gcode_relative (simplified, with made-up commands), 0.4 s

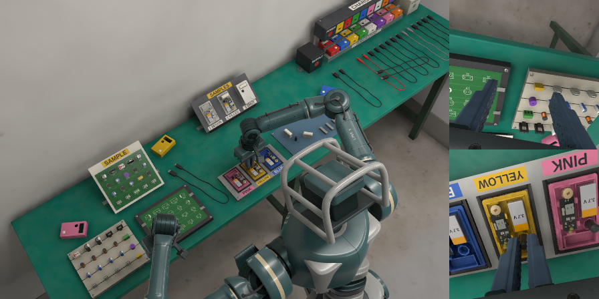R 462 -72 53, -1 0 -100, 0 100 0, 9. L 344 392 133, 22 13 -97, -1 99 14, 60. Base. Camera -282 543 1474, 49 -33 -81, -60 -80 -3

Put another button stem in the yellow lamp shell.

T1 G91 G1 X0.0 Y-0.1 Z-3.8 A0.0 B0.0 C0.0 S6.5
